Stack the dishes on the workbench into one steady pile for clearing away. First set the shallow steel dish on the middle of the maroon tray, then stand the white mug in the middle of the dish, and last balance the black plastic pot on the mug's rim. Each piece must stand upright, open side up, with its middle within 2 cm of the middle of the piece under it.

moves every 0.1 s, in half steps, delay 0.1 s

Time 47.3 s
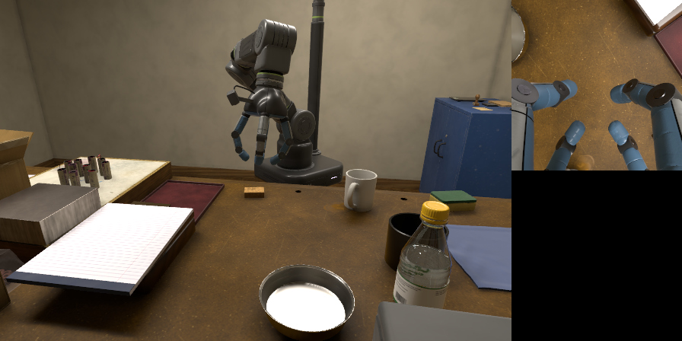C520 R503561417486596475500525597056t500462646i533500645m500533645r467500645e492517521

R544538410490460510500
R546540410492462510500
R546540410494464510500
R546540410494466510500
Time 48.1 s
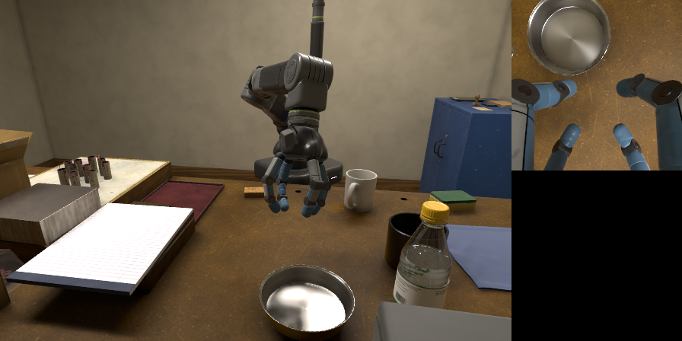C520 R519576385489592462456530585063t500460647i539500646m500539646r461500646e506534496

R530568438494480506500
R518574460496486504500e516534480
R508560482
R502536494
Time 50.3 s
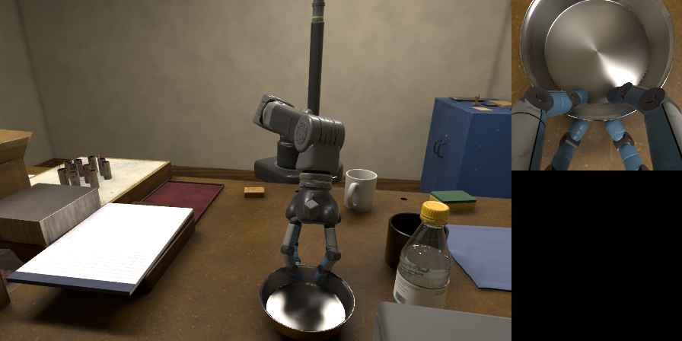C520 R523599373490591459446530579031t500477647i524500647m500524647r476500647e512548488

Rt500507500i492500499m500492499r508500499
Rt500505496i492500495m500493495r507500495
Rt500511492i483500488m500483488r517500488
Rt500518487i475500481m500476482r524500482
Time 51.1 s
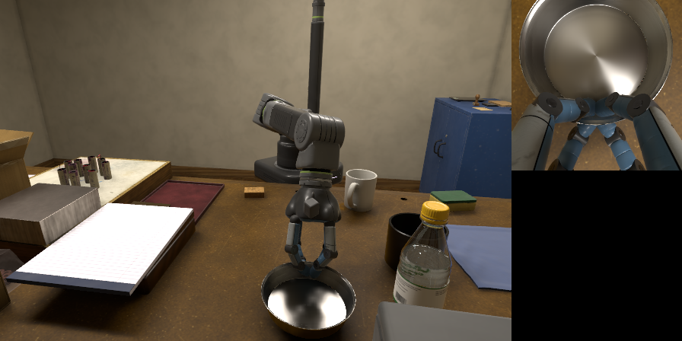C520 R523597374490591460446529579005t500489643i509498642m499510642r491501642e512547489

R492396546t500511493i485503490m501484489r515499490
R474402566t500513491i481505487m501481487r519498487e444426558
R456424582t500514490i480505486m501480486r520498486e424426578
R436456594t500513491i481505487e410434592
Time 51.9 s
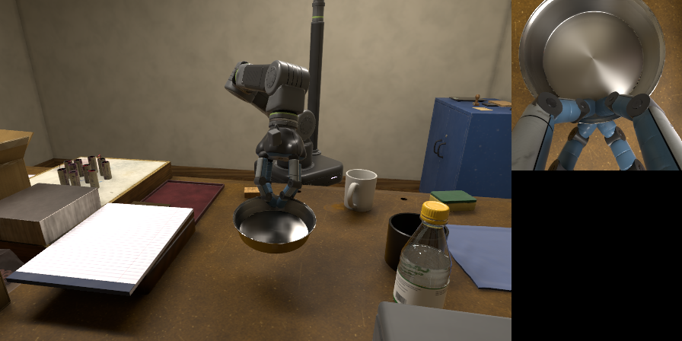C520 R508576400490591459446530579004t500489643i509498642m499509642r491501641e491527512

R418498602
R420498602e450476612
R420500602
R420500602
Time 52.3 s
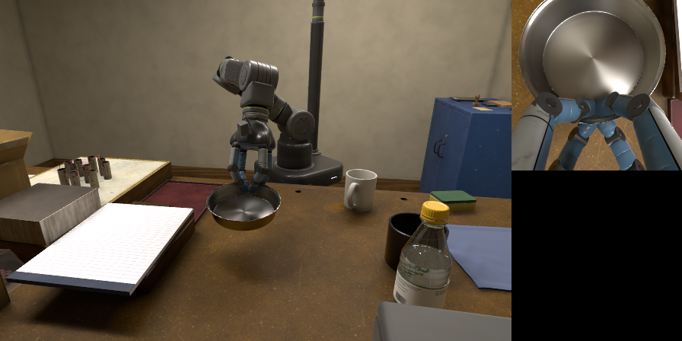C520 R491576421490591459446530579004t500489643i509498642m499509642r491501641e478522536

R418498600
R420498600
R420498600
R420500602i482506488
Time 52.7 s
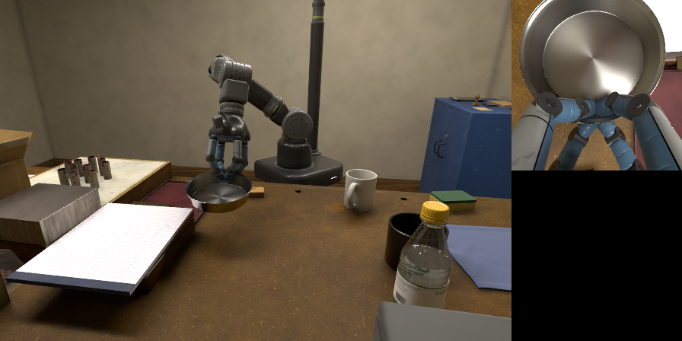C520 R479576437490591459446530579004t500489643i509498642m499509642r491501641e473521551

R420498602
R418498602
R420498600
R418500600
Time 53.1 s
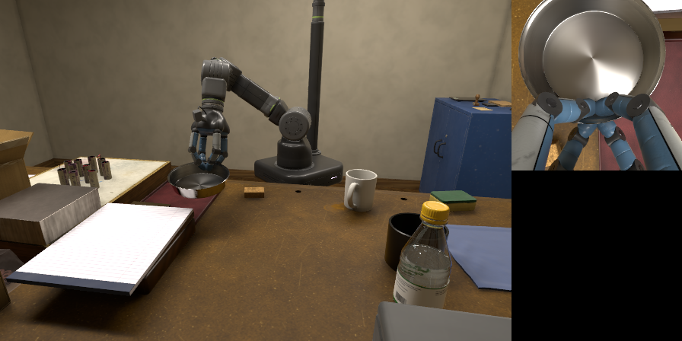C520 R464576456490591459446530579004t500489643i509498642m499509642r491501641e471524570

R422506598
R426524594
R436546582
R454564556
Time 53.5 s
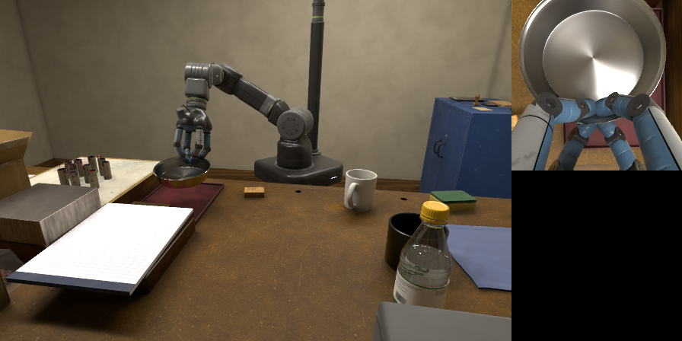C520 R451579473491591459446530579004t500489642i509498642m499509642r491501641e471529587

R478570528
R494550508
R500524502498500502500
hold
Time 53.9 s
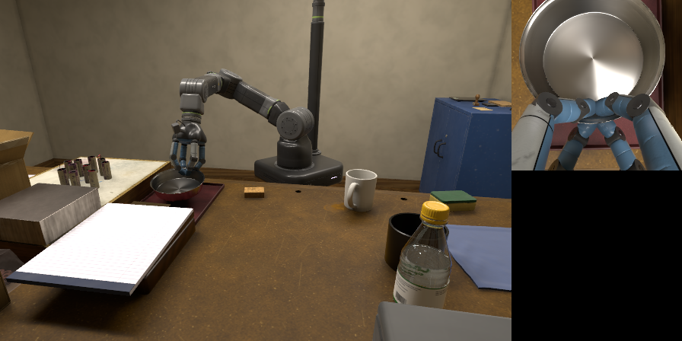C520 R446589478491591460446529579004t500489643i509498642m499509642r491502641e471535593

hold
R500498500
R500500502498500500500
R496514504492500500500t500511493i482507487
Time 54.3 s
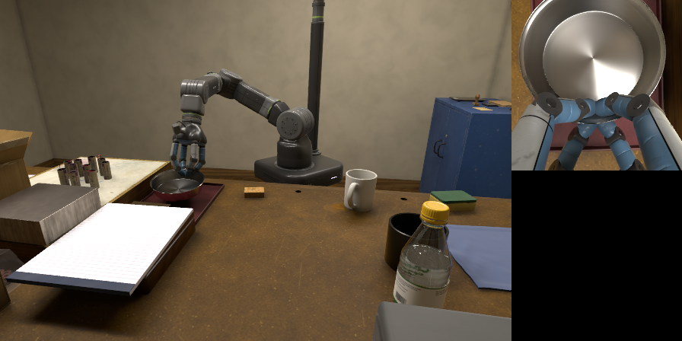C520 R446590478490591459446529579004t500489643i509498642m499509642r491501641e471535594

R492528504484500500500
R490536504482500500500e504522530
R492536504484500500500e510506524
R496530502e508496512
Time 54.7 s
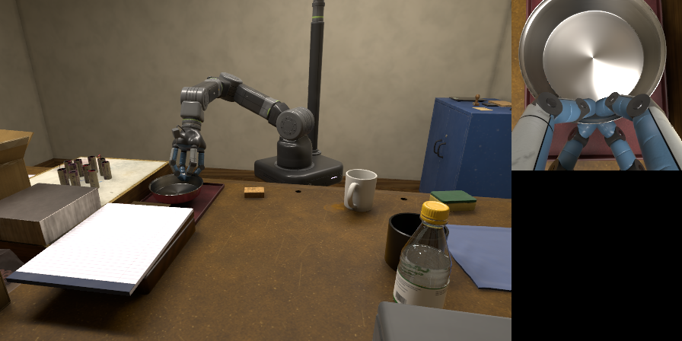C520 R445594479490587453446535576004t500489643i509498642m499509642r491501641e471538597

R498524502e504500506
hold
hold
R500500502i483507488m502480485
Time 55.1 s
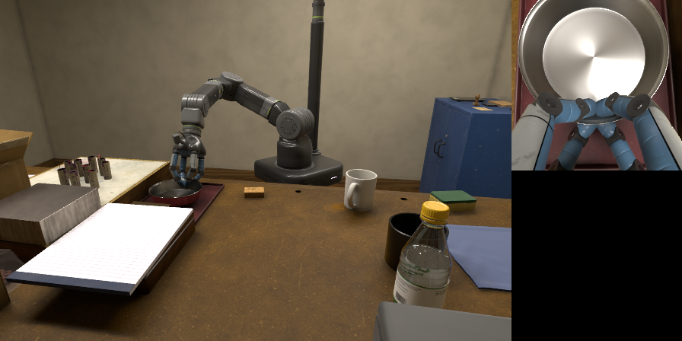C520 R445598479490586450446537575004t500489642i509499642m498509642r491501641e472538599

hold
hold
R500500500500500498500t500508495i487506492m501484489r516499490
Rt500503499i495502498m500494497r506500497
R500498500t500499500i501500500m500501500r499500500
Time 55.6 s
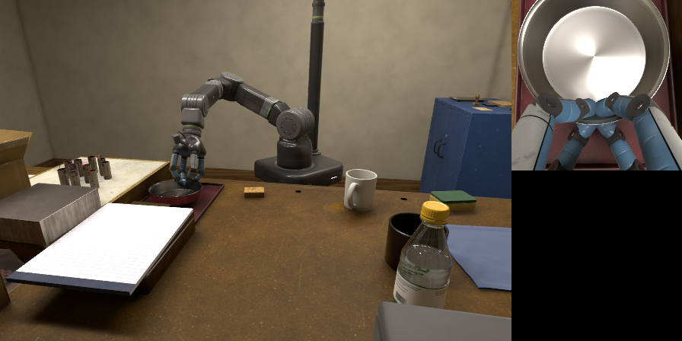C520 R445598479491586451446537576004t500489643i509499642m499509642r491501641e472538599

R500498502t500499500i501500500
R500498502t500498500i502501500m500502500r498500500
R500492504t500498500i502501500m500502500r498500500
R502476508t500493500i508501501m500507501r493500501
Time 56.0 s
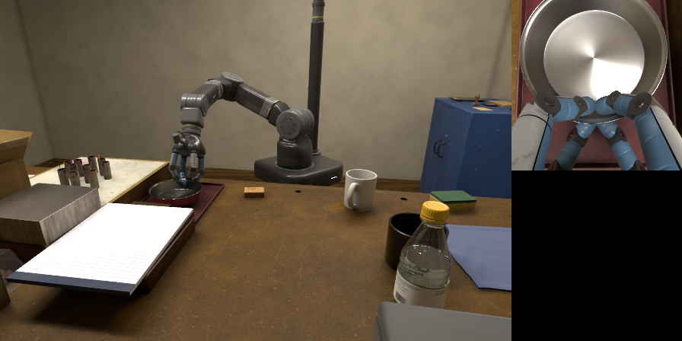C520 R445598479491586450446538575010t500486643i512498642m499512642r488501642e472538599

R504454516t500484502i519502503m500515503r484500503
R510426524t500480503i525502503m501522504r478499504
R518406526502502500500t500478503i524501503m501524504r476499504
R544404518506506498500t500480501i521500502m501523502r476499502
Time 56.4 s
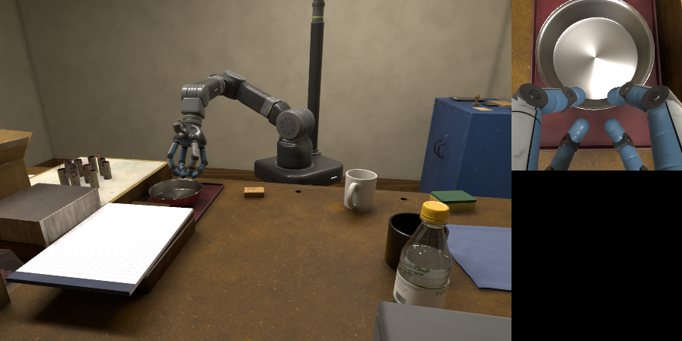C520 R446589482491586450446538575043t500469646i531500645m499528645r472500645e474537601

R572418506510508496500t500481501i520500501m500522501r478500501
R600446490512508494500t500484500i517500500m500519500r481500500
R612470478512510494500i512500500
R620486470514512494500
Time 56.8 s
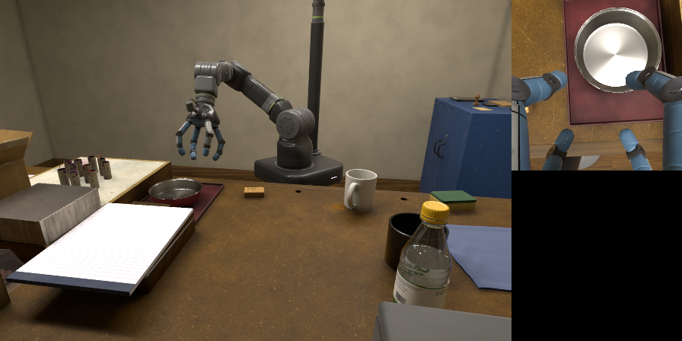C520 R462575482490589456452534581094t500445647i555500647m500555647r445500647e481525600

R620492468514512494500t500498500
R622494466514512494500
R620496466514512492500
R620496464516514492500
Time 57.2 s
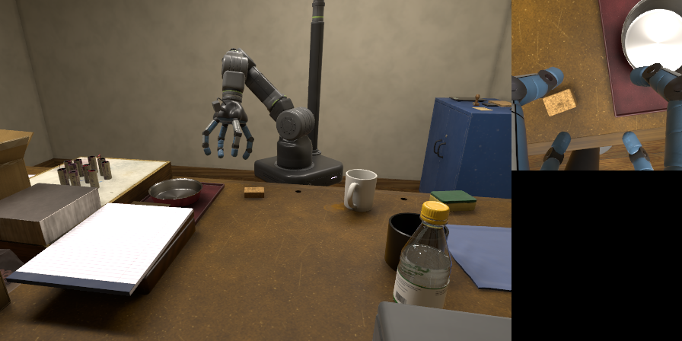C520 R483574476490593465460528587098t500443647i557500647m500557647r443500646e486514590

R620494464516514492500
R622494466516514492500
R620494466516514492500
R620494466516514492500
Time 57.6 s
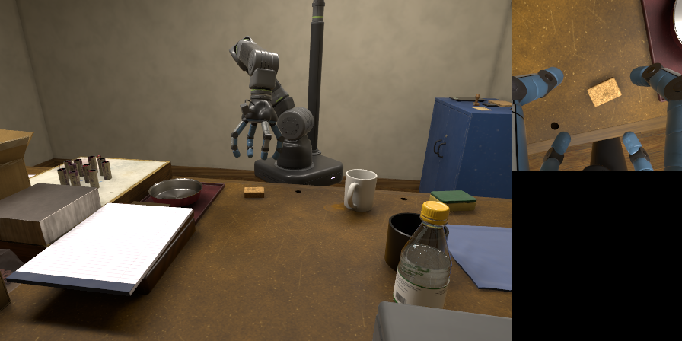C520 R502573471492596474468522592098t500443647i557500647m500557647r443500646e490506579

R620494466516512492500
R620494466516512492500e546472412
R620494466516512494500e540482410
R620494466514512494500e548482412
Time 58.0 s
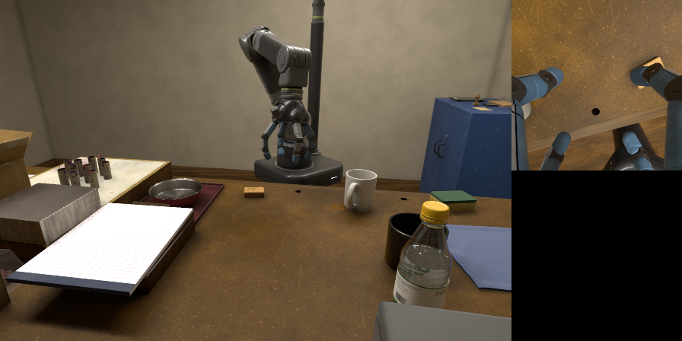C520 R524572465495599485476513596098t500443647i557500647m500557647r443500646e500498563

R620496466514512494500e564482420
R614496468512512494500e564486426
R606494470510510494500e536502422
R606494472508508494500e502524410
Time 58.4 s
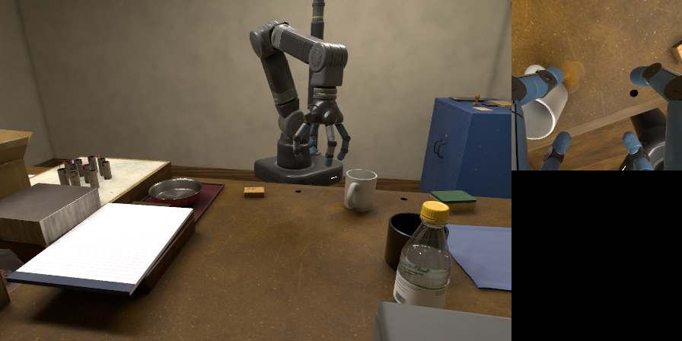C520 R545571459497600494484505599098t500443647i557500647m500557647r443500646e510495548

R612498468508508494500e484544390
R604508472508506496500e484552388
R584522476506504498500e492550404
R554524486e496536438
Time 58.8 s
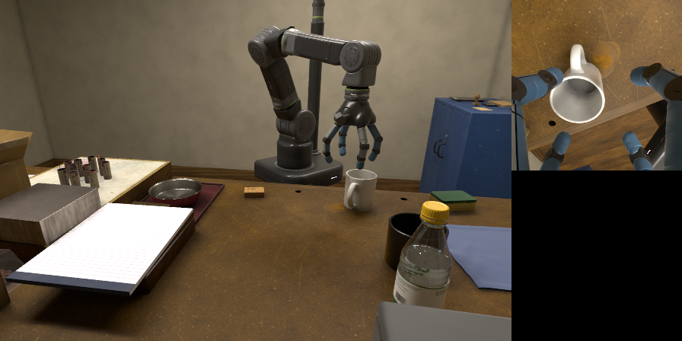C520 R565572454500600500489500599098t500443647i557500647m500557647r443500646e509503526

hold
hold
R502500500
hold
hold
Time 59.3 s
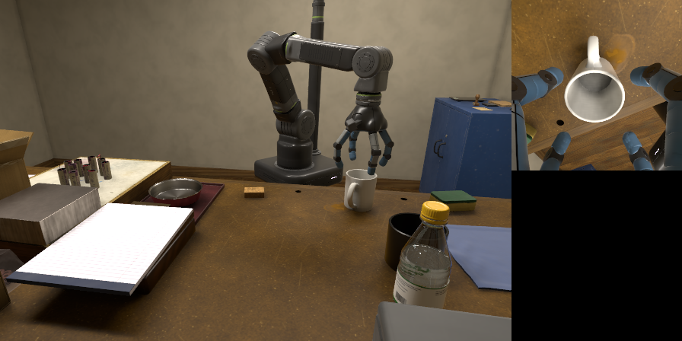C520 R569574453500600500489500599098t500443647i557500647m500557647r443500646e509505522

R502512500
R504532500
R504550500
R504556500
R502554500
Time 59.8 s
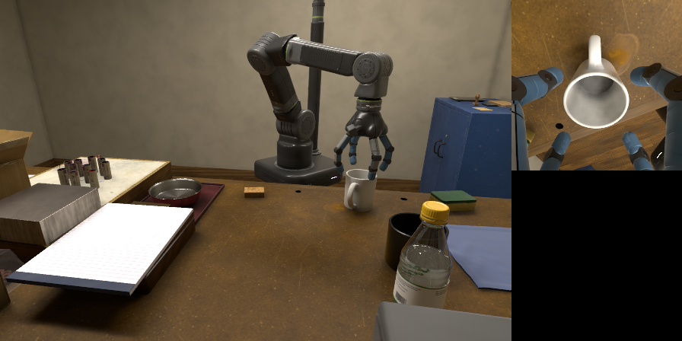C520 R570580453500600500489500599098t500443647i557500647m500557647r443500646e509507520

R500550500
R500536500
R500520500
R500506500
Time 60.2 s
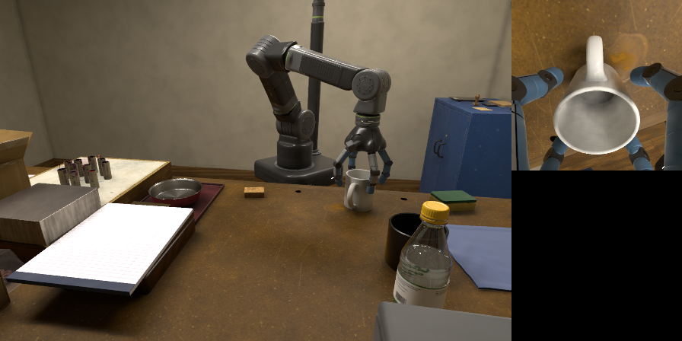C520 R570588453500600500489500599098t500443647i557500647m500557647r443500646e508508518

hold
hold
Rr501500500
Rt500506500i494500500m500494500r506500500
Rt500512500i489500500m500488500r512500500
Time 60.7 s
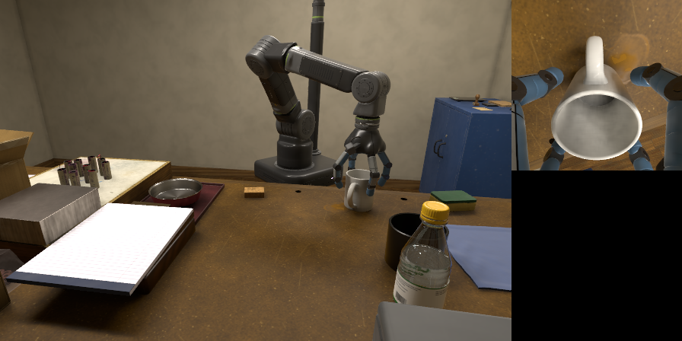C520 R570588453500600500489500599098t500443647i557500647m500557647r443500646e508508518

Rt500512500i488500500m500488500r512500500
Rt500503500i497500500m500497500r502500500
Rt500507498i489500498m500489498r511500498
Rt500516496i477500494m500478494r523500494
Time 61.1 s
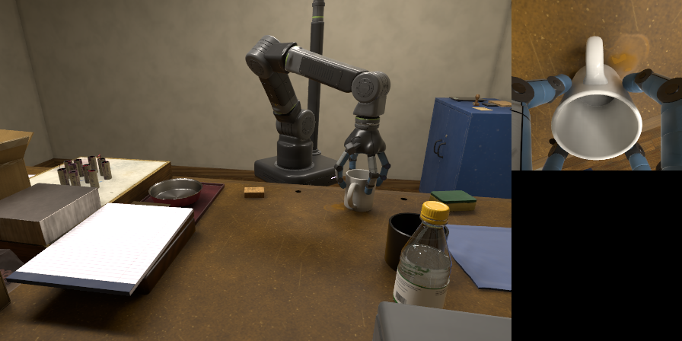C520 R570588453500600500489500599078t500453647i548500647m500547647r453500646e508508518

Rt500526492i464500488m500465488r535500488
hold
R500482500t500522494i469500490m501471491r530500491
R500454500t500519495i473500492m501474492r527499492
R494422500t500517496i475500493m501476493r524499493
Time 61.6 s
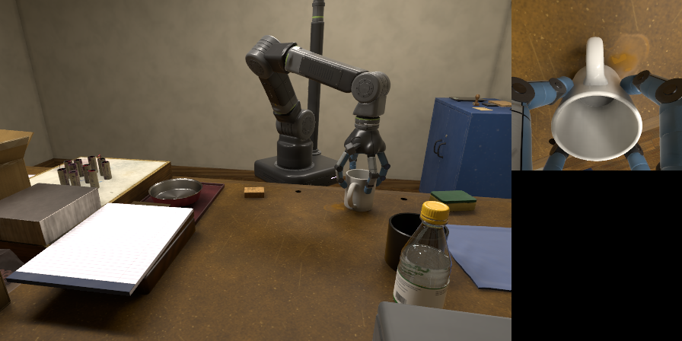C520 R570587453500600500489500599071t500456646i544500646m499543646r457501646e508508519

R484398500t500516496i477500494m501478494r523499494
R458398504t500515496i478500494m501479494r521499494e494476544
R426416506m501480495r521499495
R398448508t500514497i479500495r520499495
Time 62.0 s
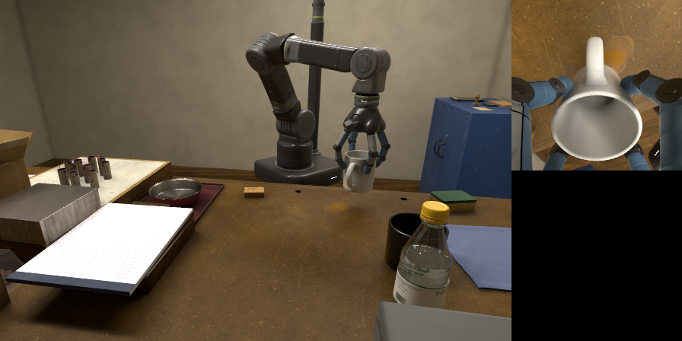C520 R567572453500600500489500599071t500456646i544500646m499543646r457500646e508505523

R384474510m501481495
R378490510
R376498510
R376500510
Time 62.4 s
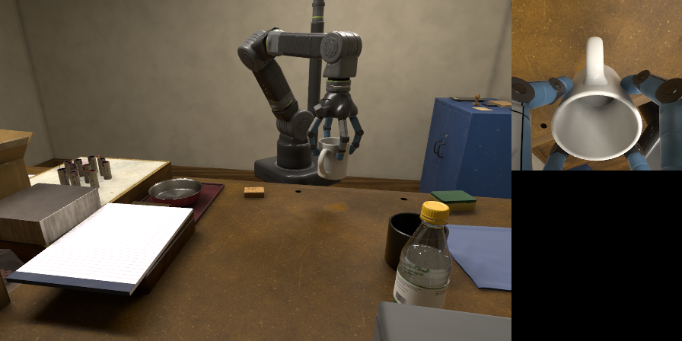C520 R547566455500600500489500599072t500456646i544500646m499543646r456500646e500504533

R376498510
R376498510
R376498510
R376498510
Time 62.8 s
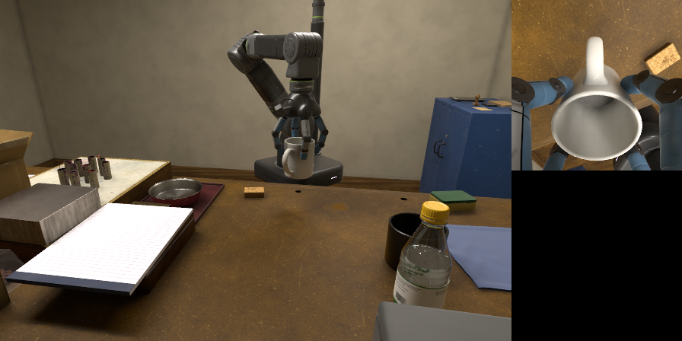C520 R522566457500600500489500599072t500456646i544500646m500543646r456500646e489507544

R376498510
R374498510
R376500510
R376500510
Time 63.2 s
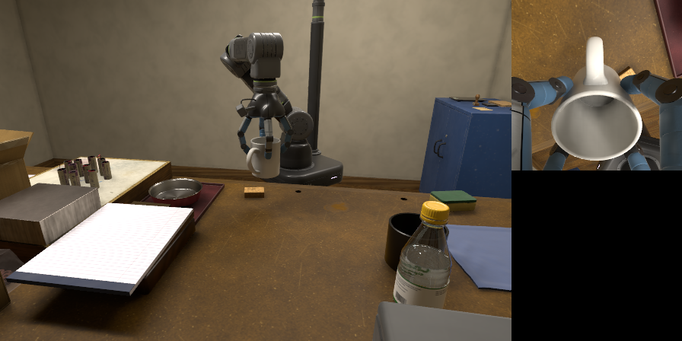C520 R503566459500600500489500599072t500456646i544500646m500543646r456500646e484510548

R376500510
R374498510i480500495m502482496r519498496
R376498510
R376498510
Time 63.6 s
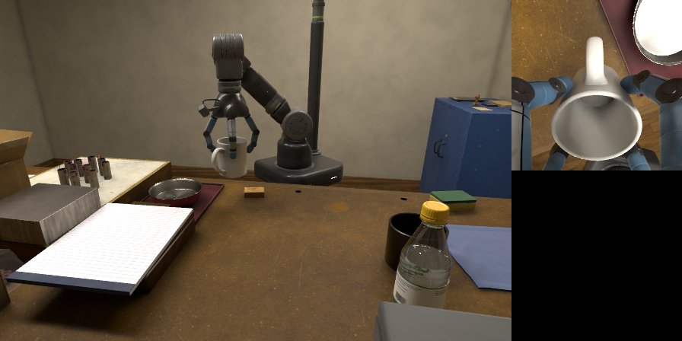C520 R477566461500600500489500599072t500456646i544500646m500543646r456500646e478516552

R376498510
R376504510
R380514510
R402530508
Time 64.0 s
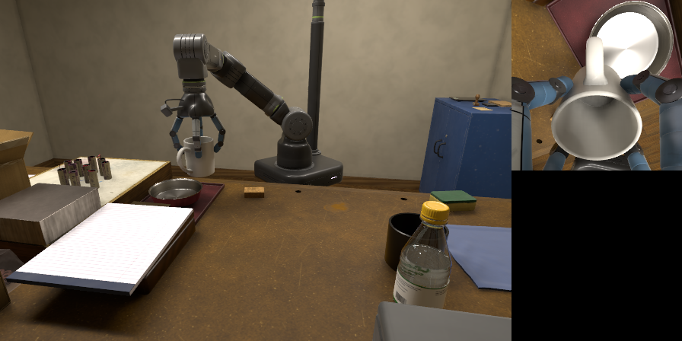C520 R455566463500600500489500599072t500456646i544500646m500543646r456500646e474521550

R434548506e484522498
R468546502
hold
R498508500
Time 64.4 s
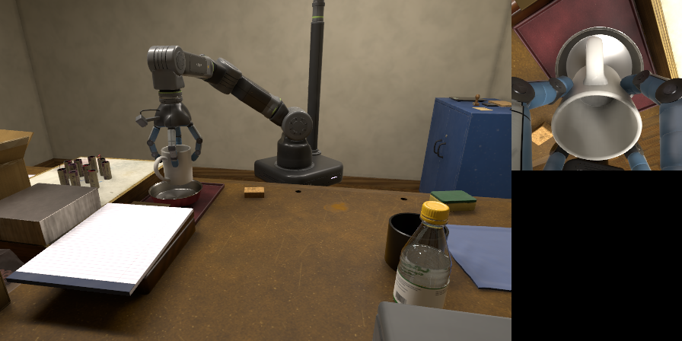C520 R444573464500600500489500599072t500456646i544500646m500543646r456500646e471525550

hold
hold
R500500500
R498514502
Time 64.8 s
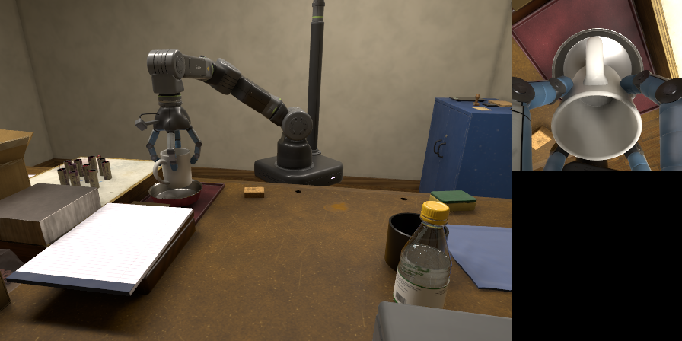C520 R444574464500600500489500599072t500456646i544500646m500543646r456500646e471525550

R498530502
R498540502
R500538500498502500500
R500532500
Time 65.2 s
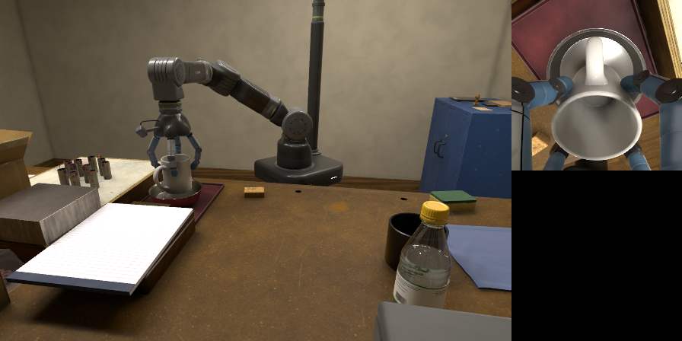C520 R443580464500600500490500599072t500456646i544500646m500543646r456500646e470527551

R500524500
R500514500
hold
hold
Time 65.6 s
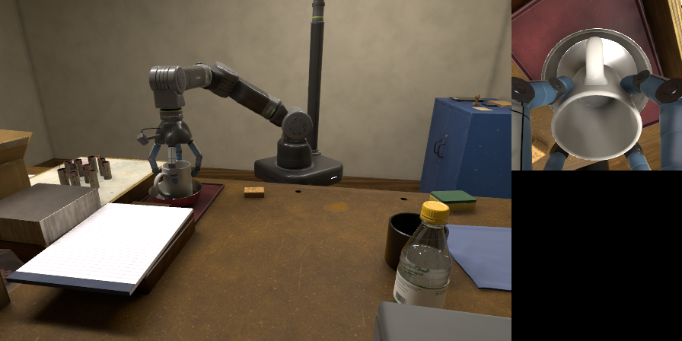C520 R443584464500600499490501600073t500455646i545500646m500543646r456500646e469528552

Rt500510498i486500497m501487497r514498497
Rt500503499i495500499m501495499r505499499
Rt500499500i501500500m500501500r499500500
R500494500t500499500i501500500r499500500
R500474500t500499500i501500500m500502500r498500500
R504450498t500498500i502500500m500502500r498500500
R524430488t500495500i505500500m500507500r494500500
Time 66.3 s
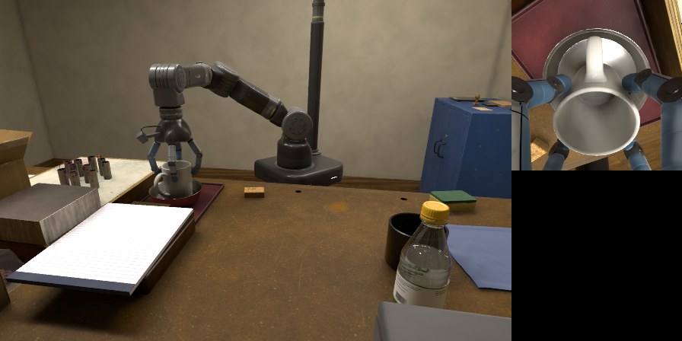C520 R443580464500600499490501600077t500452646i547500646m500546646r454500646e470527552

R548424474498498498500t500489500i512500500m500512500r489500500
R578440458496498498500t500485500i518501499m500516500r484500500
R596464448496500498500t500483500i519501499m500518500r482500500e526474470
R610486442496500500500t500489500i511500500
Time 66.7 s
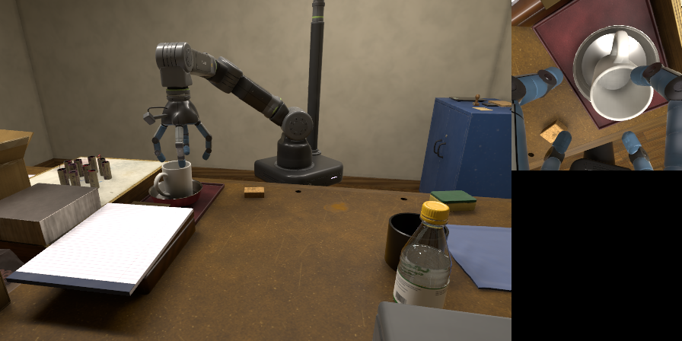C520 R453569459501600498490502599103t500440647i561500646m500559647r442500647e472523549

R612496440496500500500
R614500440494500498500
R614500440492500498500
R612500440492500498500
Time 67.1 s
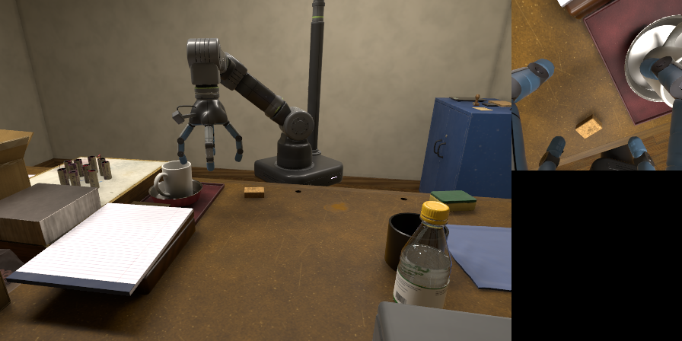C520 R473568448501600495490505599121t500432647i569500647m500568646r432500647e477520542

R612500440492500498500
R612500440492500498500
R614500440492500498500
R612500440492500498500e538494446
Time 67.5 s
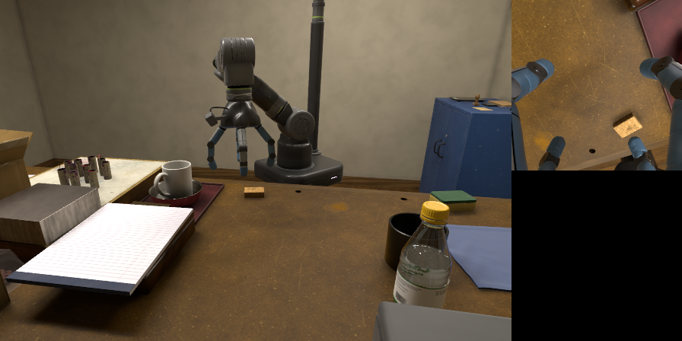C520 R495568436502599490490510599121t500432647i569500647m500569646r432500647e482519532

R612500440492500498500
R612500440492500498500
R614500440492500498500
R612500440492500498500
